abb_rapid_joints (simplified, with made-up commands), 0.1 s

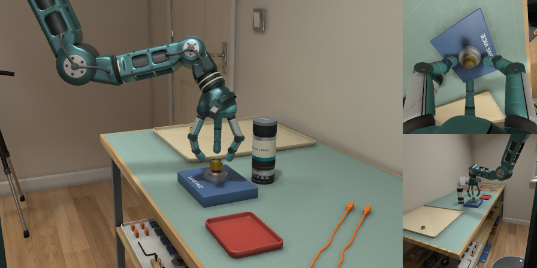R joints 42 14 89 -24 -71 -141, 374 -324 97, 0 0 -100, -18 98 0, 58, tips 0 -37 153, 33 19 152, -32 19 153. Torso joints 813. Base. Camera -373 -1033 447, 67 68 -28, 71 -70 0
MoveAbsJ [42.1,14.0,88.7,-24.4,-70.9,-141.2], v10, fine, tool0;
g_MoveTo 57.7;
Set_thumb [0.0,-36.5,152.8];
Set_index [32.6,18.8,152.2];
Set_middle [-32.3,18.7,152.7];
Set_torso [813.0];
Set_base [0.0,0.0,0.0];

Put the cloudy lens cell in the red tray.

MoveAbsJ [42.3,13.7,86.0,-24.8,-68.1,-139.9], v150, fine, tool0;
g_MoveTo 49.3;
Set_thumb [0.0,-34.5,151.8];
Set_index [30.6,17.8,152.2];
Set_middle [-29.3,16.7,151.7];
Set_base [0.1,0.0,0.0];
